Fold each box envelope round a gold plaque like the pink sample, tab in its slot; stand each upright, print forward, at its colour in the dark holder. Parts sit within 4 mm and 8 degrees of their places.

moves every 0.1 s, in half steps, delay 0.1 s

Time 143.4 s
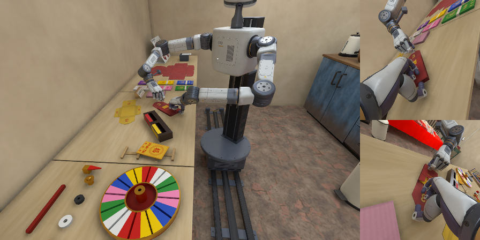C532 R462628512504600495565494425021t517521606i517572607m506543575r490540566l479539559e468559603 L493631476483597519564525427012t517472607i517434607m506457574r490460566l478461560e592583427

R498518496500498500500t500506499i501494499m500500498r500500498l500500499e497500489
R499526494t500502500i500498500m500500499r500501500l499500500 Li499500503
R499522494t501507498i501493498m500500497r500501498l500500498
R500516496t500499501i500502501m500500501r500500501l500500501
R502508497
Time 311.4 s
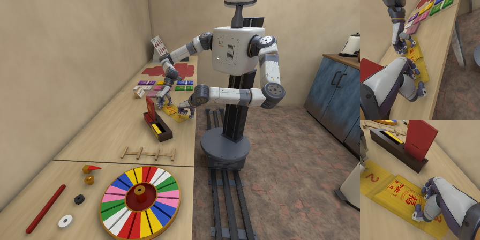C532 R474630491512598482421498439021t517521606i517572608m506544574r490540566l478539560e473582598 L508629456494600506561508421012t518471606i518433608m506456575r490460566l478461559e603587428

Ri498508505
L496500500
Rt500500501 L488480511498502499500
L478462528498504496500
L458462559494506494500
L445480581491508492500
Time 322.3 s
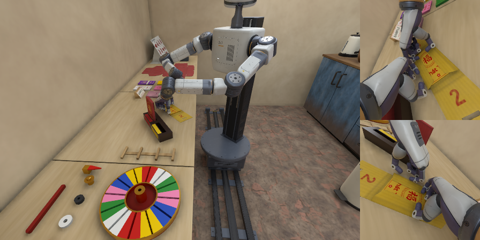C532 R476631494509598480416497446017t518525603i517571606m506543572r490541564l478540558e473583598 L477628471503600494550494414014t517472606i517431610m506456575r490460566l478461559e565579447

R501524503509500489500 L583502465501490498500i501503498
R501526503t499499502 L581512473501490498500
Rm500500499r500500499l501500499 L563520483500492500500
R502528504t499500501i499500503 L531526491i500501500
R501530506 L509528496
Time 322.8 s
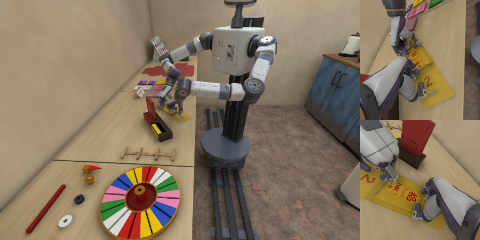C532 R476631494513598484416503446018t518524605i517570605m506543572r490541564l478540558e473582597 L495629464504600494556493418013t517473606i518433608m506456575r490460566l478461559e584583434

Rm500500499r500500499l500500499 L498528499
R501532506t499499501 L498526496501500498500
L499530494
Ri500501503m500500501l500500501 L500534493
R503532507r500500501
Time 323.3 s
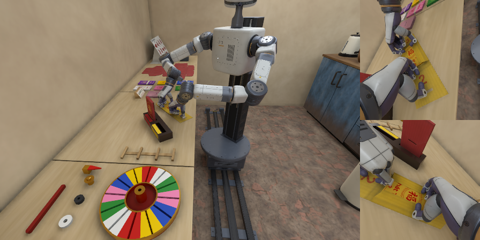C532 R476631494513598483416502446018t518524605i517571605m506543571r490541563l479540557e473582597 L496633464502600496557495418012t517473606i518436605m506456575r490460566l478461559e586586435

R506532509 Li499498504
R509532508 Lt500499501i499497505
R511532509t499500501i500497502m500500499r500500499l500500499
R511532509t499501501i500495501m500500497r500500497l500500498 Li498497506
R511530509 Lt500500501i498496506
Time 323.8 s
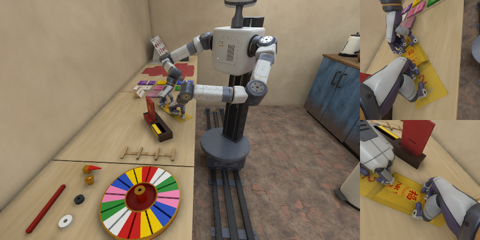C532 R477631494512598483416502446016t518526604i518573605m506543572r490541564l479540558e473582597 L496633464502600496557496418011t517472606i518435605m506456575r490460566l478461559e586586435

Rt499497502i499497502m500500497r500500497l501501498 Li498496507
Ri499500502m500500497r500500497l501501498 Lt500501501i498495507
Rt498493503m500501498r499501498
Rt499493503i500500502r499501500 Li498494507
Ri500501502m500500502r500500502l500499501 Li498493507
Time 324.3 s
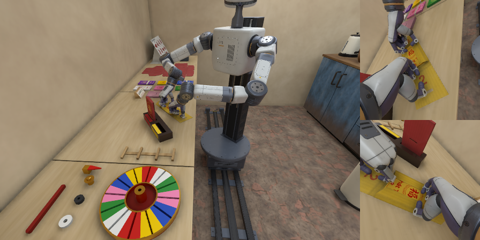C532 R478631495513598483416502446013t518530603i517570606m506544567r490541559l479541554e473582598 L496633464502600497557496418011t517472607i518436606m506456575r490460566l478461559e586586435

R496528502t499493503m500500503r500500503l500499502
R494524499i499501502m500499504l500499502 Li498492507
R489520495r500500502l500500502 Li497491507
R487516494m500500502r500500502
R489512495500498496500 L503526492i497490507e499496497
R493510496496494495500m500500501l501500501 L500514493
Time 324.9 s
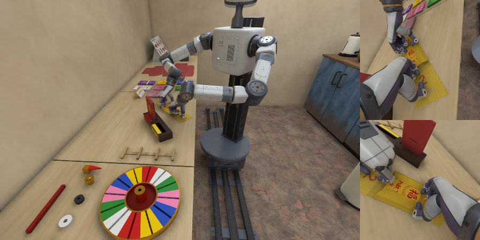C532 R477631495514598484416503446015t518526604i517568606m506543571r490541563l478540557e473582597 L496632464502600497557496418011t517472607i518436607m506456575r490460566l478461559e586586435

R495506497492494495500m500500501 L499500494i497490507
R496504500490496496500r500499501 L497488498
R496502500492498497500m500500501 L494478501i498492504
L495470504i499496501
L495472504t500500499i501504496
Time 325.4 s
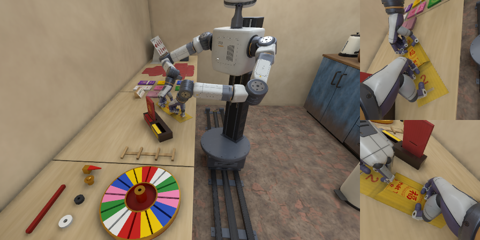C532 R477630494517596479418502443017t518524605i517569607m506544572r490540564l479540558e473582601 L497630463504600495557494418016t517472607i516427614m506456575r490460566l478461559e586583433

Li501507495
L500498500i501507495
Li501504497
hold
hold
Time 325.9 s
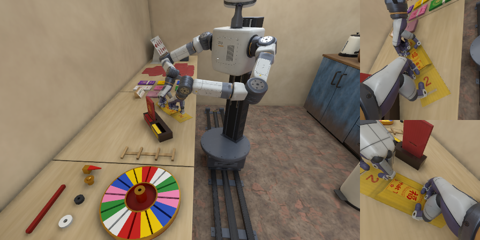C532 R477630494517596479418502443018t517524605i517569607m506543573r490540565l479540558e473582601 L496626464504600495557494418012t517472606i517433608m506456575r490460566l478461559e585582433

hold
L500502500
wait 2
L499500502502490497500t499509501i499491500
L497498505505480496500t498516508i498481511
L494496506506472494500t499521515i497471517
L492494505509466494500t499528516i499471514
L492494505510464492500t502526509
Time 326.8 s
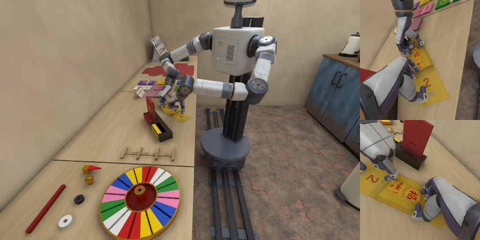C532 R477630494517596479418502443018t517524605i517569607m506543573r490540565l479540558e473582601 L496625465508600499568494427042t516490617i514409623m506456575r490460566l478461559e586582433

L492494505511462493500t500517503i501491500
L491494506511462493500
L494496506510462495500t498502499
L494496506512464496500e513500494
L494496506512462496500
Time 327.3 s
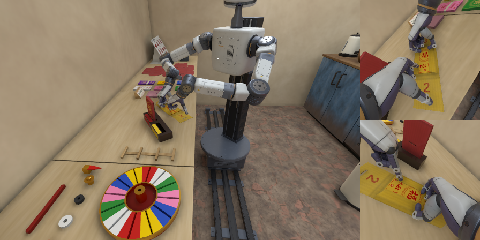C532 R477630494517596479418502443018t517524605i517569607m506543573r490540565l479540558e473582601 L494623467512599510586495449070t516511623i515396624m506456575r490460566l478461559e588583432

L494496506511464497500t500501500
L495498508511464497500
L494498506513462499500
L494496506513462499500
L494498506512462500500
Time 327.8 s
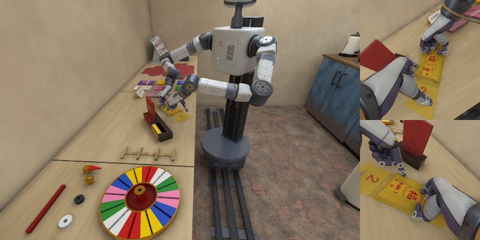C532 R477630494517596479418502443018t517524605i517569607m506543573r490540565l479540558e473582601 L493622469508596525598497483071t515512623i515396624m506456575r490460566l478461559e592585431

L495498508513464501500
L495500508513464501500
L496502507512462503500
L495502508512462503500
L495502508512462503500
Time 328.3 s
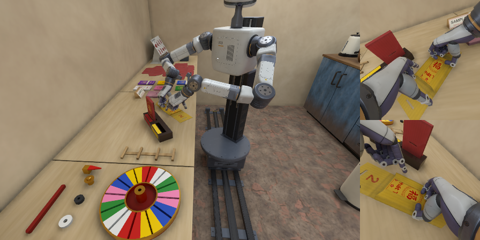C532 R477630494517596479418502443018t517524605i517569607m506543573r490540565l479540558e473582601 L491622471496593536599498515071t515512623i515396624m506456575r490460566l478461559e596590433

L495500508511464505500
L496502510510464506500
L496504510510464506500e509526513
L496504510510464506500
L497504508508470505500
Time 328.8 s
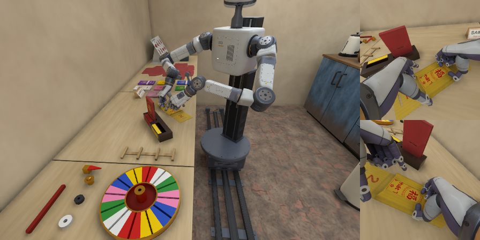C532 R477630494517596479418502443018t517524605i517569607m506543573r490540565l479540558e473582601 L490622474481589541590500543071t515512623i515396624m506456575r490460566l478461559e598595435

L497500505505478503500
L498500503503488502500
hold
hold
L498502499
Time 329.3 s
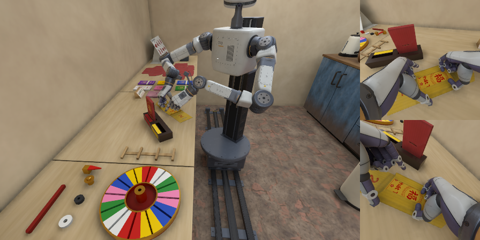C532 R477630494517596479418502443018t517524605i517569607m506543573r490540565l479540558e473582601 L489622475471586541582500557071t515512623i515396624m506456575r490460566l478461559e599599438

hold
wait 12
L498514499
L497526498497498501500
L498530499
L498524499500500500500
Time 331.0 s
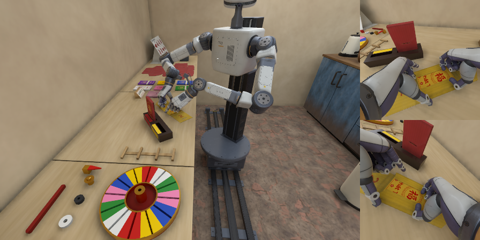C532 R477630494517596479418502443018t517524605i517569607m506543573r490540565l479540558e473582601 L489626475471587540582501558071t515512623i515396624m506456575r490460566l478461559e599601439

L500516500
L500510500
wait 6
L498500499
hold
hold
hold
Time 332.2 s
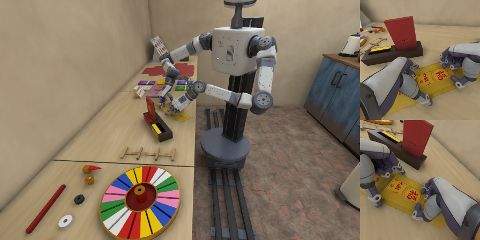C532 R477630494517596479418502443018t517524605i517569607m506543573r490540565l479540558e473582601 L489628474471587540582501557071t515512623i515396624m506456575r490460566l478461559e600602440

Lt500492501i500504501
Lt500485501i500512501
L500500500i500512501
Lt500492502i500505501m500500499
Lt499496502m500500498r500499498l501499499
L500502500t499491501i500511501m500500497l501499498
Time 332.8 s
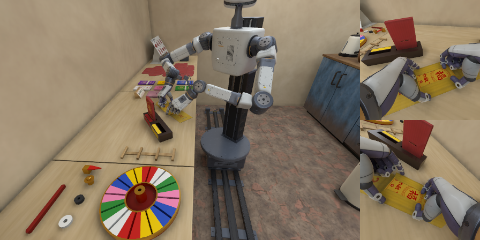C532 R477630494517596479418502443018t517524606i517569607m506543573r490540565l479540558e473582601 L489627475471587540582501557058t516502625i515403626m506456574r490460566l478461559e600601439

L500502500499500502500
L501504503i500510500r500500499
L502504501499500502500t500492500i500504500m500500499r500500499
L502502501499500502500t500491500i500506500l500500499
L502502501496500502500t500491500i500509500m500500499r500500499
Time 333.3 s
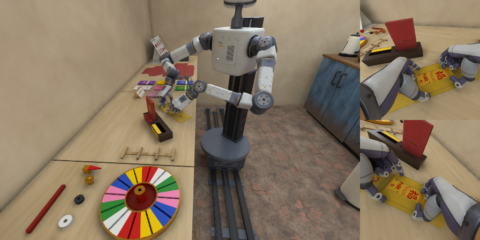C532 R477630494517596479418502443018t517524605i517569607m506543573r490540565l479540558e473582601 L489627475470587540582502557051t516498625i516408626m506456571r490459564l479460557e600602439

L503500502t499490500i500511500m500500499r500500498l500500499
L503500502499500502500t499488500i500513500m500500498l500500499
Lt498487500i500515500m500500498r500499498l500500498
L501504503t499486499i500515500m500500497r500499498
L501504503t499486499i501516500m500500497r500499497l500499498
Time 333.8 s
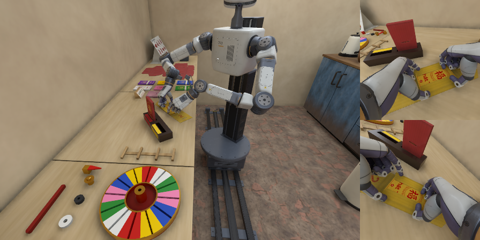C532 R477630494517596479418502443017t517524605i517568607m506543573r490540565l479540558e473582601 L489627475469587539582504557046t517494625i515410626m506456569r490459561l479460555e601602439

Lt499491499i501511500m500500497l500499498
Rl500499501 Lt499495500i501508500m500500497r499499497l500499498
Lt498498500i500505500l500499498
Lt498499500i500503500m500500499r500500499l500500499
Lt498500500i500502500m500500502r500500501l501500501
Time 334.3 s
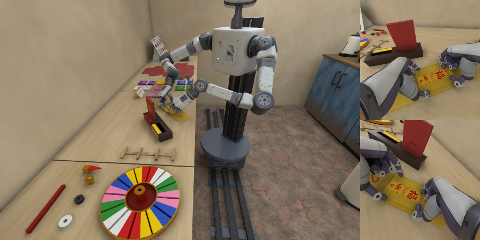C532 R477630494517596479418502443018t517523606i517569607m506543573r490540565l479539559e473582601 L490626475468587539582504557044t517493624i515410625m506456565r490458558l478459552e601602440

Lt498501500m500500503r500501503l501501502
Li500501500m500500504r500501503l501501503
Lt498502500m500500503r500501503l500501503
Lm500500503r500500503
Ll500500502
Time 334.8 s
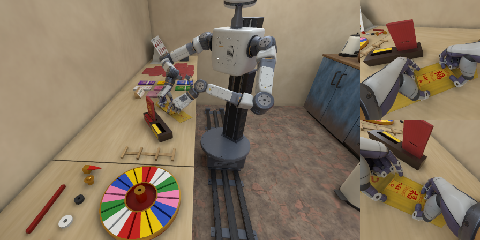C532 R477630494517596479418502443018t517523606i517569607m506543573r490540565l479539559e473582601 L490627475469587539582504557046t517494624i515409625m506456569r490459562l478460556e601602440

Lm500500502r500500502
Lt498501500
Li500501501m500500502l501501501
R500506500494500506500 L499504502503500495500
R500508500490500513500 L497502501506500490500i500501500r500500501
R500510500487500518500e508510514 L497502501508500486500t499500500i500503500
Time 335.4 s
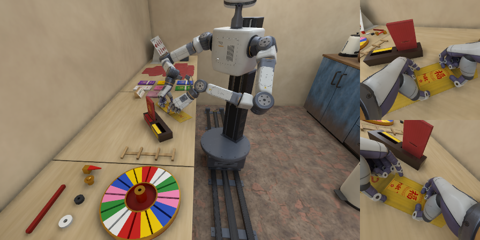C532 R477630494514596476418498443019t517523605i517571607m506543573r490540565l479539559e474583603 L490627475470587540582502558047t516494624i515407626m506456572r490459564l479461558e600602439

R497512501487502520500 L497502501511500486500t500495500i500509500m500500499r500500499
R497514501488502519500 L497502501511500486500t500503500i500503500m500500502r500500502l500500502
R498514499490500515500 L497504501510500485500i500505500
R497514498495500508500 L500506504i499506501
Rt499498503i500501500m500500502r500500501l500500501 L501508506i499508501e498494496
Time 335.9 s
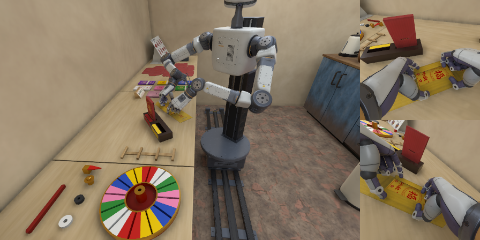C532 R476629494501594467420481444019t517524604i517571608m506543573r490540565l479539559e476585605 L490626475479586546581489558051t515496624i516404624m506456574r490459566l479461560e596599439

R495512497t499497503 L502512504i499509501
R495510497r500500501 L502514504i500512501
R497506498t499497504 L504514505i500513502
R498504499t498497504 L505514508i499514502
R500502500 L505512508i499516502
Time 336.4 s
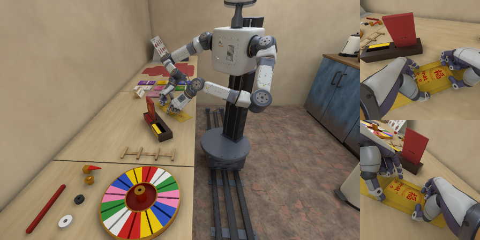C532 R476629494501594467419481444021t517522605i517572608m506543575r490540566l479539560e476585605 L490626475479586546581489558053t515497624i515403624m506456574r490459566l479461560e597599438

R502504501 L505510508i499516501
R502504501 L506510509i500516501
R502506501t501499501
Li501513501
hold
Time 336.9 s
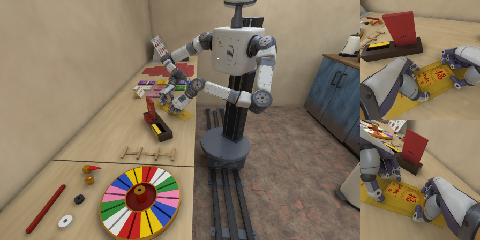C532 R477628494500594467420480444022t515521607i517572608m506543575r490540566l479539560e476585606 L491627476479586546581489558049t515497624i514411625m506456574r490459566l479461560e597599438

Rt502500501 L502508508504502498500
Li501510500
Rt503500501
Rt503500500 L500508507502502497500i502508500
R497504498509490494500
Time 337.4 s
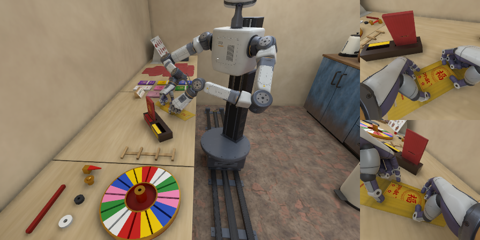C532 R477628494500594467420480444021t516521607i517572608m506543575r490540566l479539560e476585606 L491627476479586546581489558047t515497624i514413625m506456574r490459566l479461560e597599438

R494502499516482489500 Li502505501
R494500499513486491500 L501506506i501503501
Li500499500
Rt499500500 Li500497500
Li499496500
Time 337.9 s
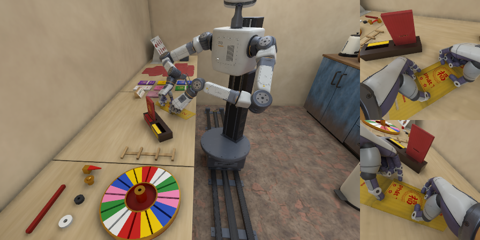C532 R477629495508596474424489436021t518521607i517572608m506543575r490540566l479539560e474581605 L491627477480586547581488557046t515497624i516417626m506456574r490459566l479461560e597599439

Rt498500499 L498500499500500500500i499495500
Li499495500
Li499495499
Li499496499
Li499496499
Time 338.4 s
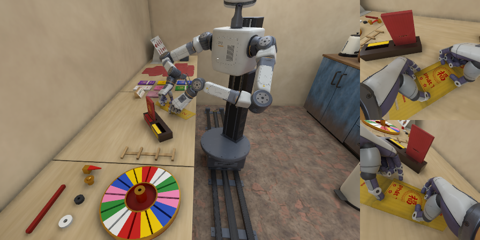C532 R477629495508596474424489436021t517521606i517572607m506543575r490540566l479539560e474581605 L491627476480586547581488558048t515497624i516412626m506456574r490459566l479461560e597599439

Li499497500
hold
hold
L500502500
hold
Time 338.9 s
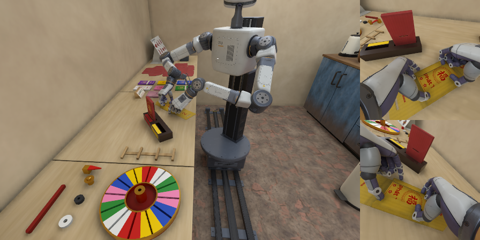C532 R477629495508596474424489436021t517521606i517572607m506543575r490540566l479539560e474581605 L491627476480586547581488557050t515497624i515409626m506456574r490459566l479461560e597599439

Ri499501501
Ri499502501
R500500500504496498500 L501506503501500498500
R500498500506494494500 L501508503
R497502498514496485500 L501506503i500501500
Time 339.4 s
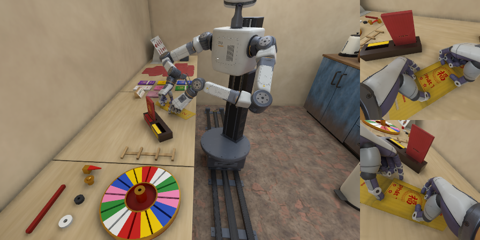C532 R477628495509597476425491435021t517521606i516573608m506543575r490540566l479539560e473580605 L491627477480586547581488558050t515497624i515408625m506456574r490459566l479461560e597599439

R495506497518500478500 L500502500
R495508497522500476500 L498496499
R498506499518500478500 L499490497t499499500i500502500
R500506500514500485500i500499500 L499482497499502502500
R502506501509500489500 L502476497496502507500
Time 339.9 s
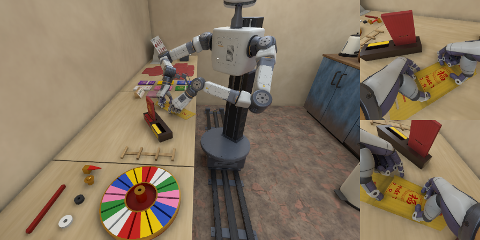C532 R476629495524596489425511435022t517521606i516573608m506543575r490540566l479539560e471578600 L491626476480586547581487557050t515498624i515409625m506456574r490459566l479461560e597599438

R503508502507500493500 L506472494492500509500
L509472494492500509500
L507480497494500506500
hold
hold
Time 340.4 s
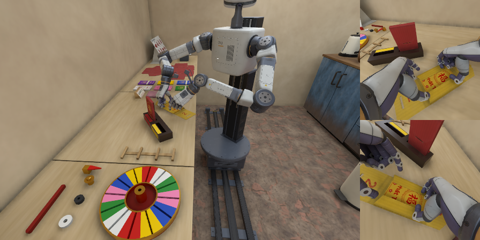C532 R477629495529595493426518435022t516521606i517573607m506543575r490540566l479539560e471577598 L492620475475587542582496557049t515497624i515410625m506456574r490459566l479461560e599598437

hold
L498498503497512498500t501498498i500504495
Ri500499501 L496496510493526496500t502492492i501512482
Rt500500501 L494494513488540493500t501488483i501511483
L495496516486546492500i501509488
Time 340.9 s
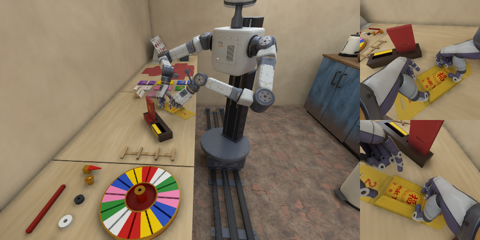C532 R477629495529595493426518435022t516521606i517573607m506543575r490540566l479539560e471577598 L492619476482589542588496548038t516491620i515420615m506456574r490459566l479461560e597594435

L494496517484550492500t500491489i501510497
L496500518484550495500t500490496i501510499
L496504518483550497500t501490499i501505500
L497508517482550498500t500494500
Ri500499502 L496512514481550500500t500498499i501505498m500500499r500500499l500500499e472476499
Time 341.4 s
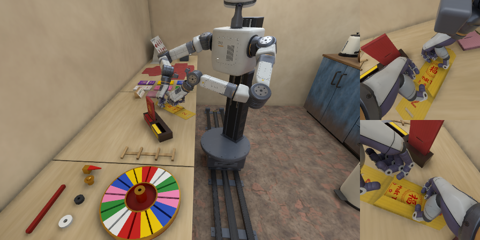C532 R477629495529595493426518435021t516522607i517572607m506543575r490540566l479539560e471577598 L492619480501594533599495511018t517477607i517431608m506456574r490459566l479461560e590588434

R501508503501498498500 L497514512483550501500t500502500i500503500m500501500r500501500
R500504504500494500500t501500500 L498514511482550503500t500499500m500501500
R499502506499490502500t500500499 L501516510482552503500t500499500i500501500
R502504508 L500516507482552506500t501490497i502510496m500500498r500500498l500500499
R505506510502498497500 L499518509484550507500t501498500i500501500m500499500r500499500l500500501
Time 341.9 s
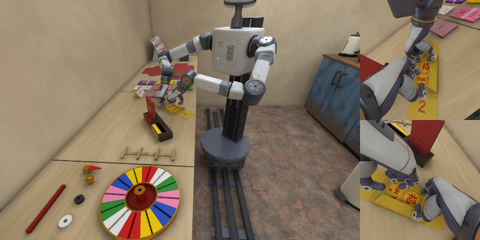C532 R476629495529596494428517432021t517522607i517572609m506543575r490540566l479539560e471577599 L492623483511598515595494468014t517474607i517434608m506457574r490460566l479461559e584584435

R505508508507500493500i499500500 L501518510485550509500t501495499i501504499m500499499r500499499l501500500
R502510504511500490500 L502516508485548509500t500503501i499494502m500500501r500500501l501500501
Ri499501500 L501514506487540509500m500500501
L501510503491530506500i499496501
L499506502495516504500
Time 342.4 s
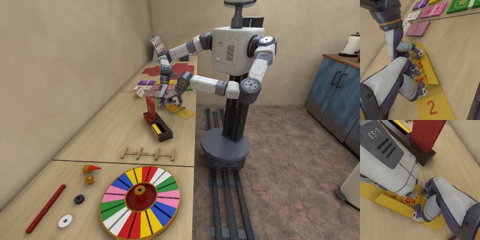C532 R477629496533595498430523432020t517522606i517571607m506543575r490540566l479539560e471576598 L492627484506600497572494431011t517472606i518434607m506457574r490460566l479461559e580583437

Ri499502501 L500502500499506502500
Rt500500501
hold
hold
Ri499502502
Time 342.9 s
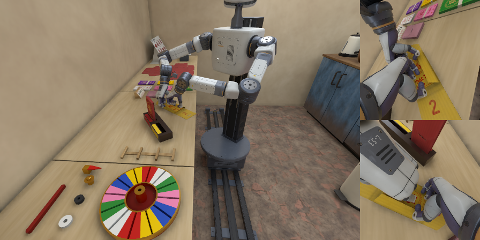C532 R477629496533595498430523432020t517522606i517571607m506543575r490540566l479539560e471576598 L492628484505600496569494428012t517472606i517434607m506456574r490460566l479461560e580583437

Ri499503502
Rt500499500 L497504501
L499510502
L500516504
L501520503
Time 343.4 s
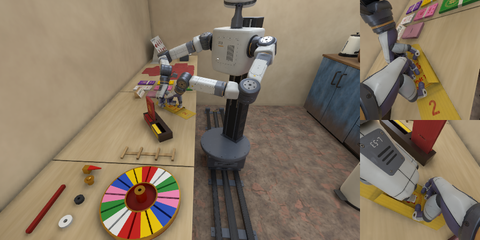C532 R477629496533595498430523432021t517522606i517571607m506543575r490540566l479539560e471576598 L492629485505600496569494428012t517472606i517434607m506456574r490460566l479461560e580584437

R501510503500500500500i499503502 L500522500
R500508504496500502500 L499520497
R501504506494502506500 L501516498
R501504506493502507500i499503502 L502516497
R504504505493500507500 Li499499503
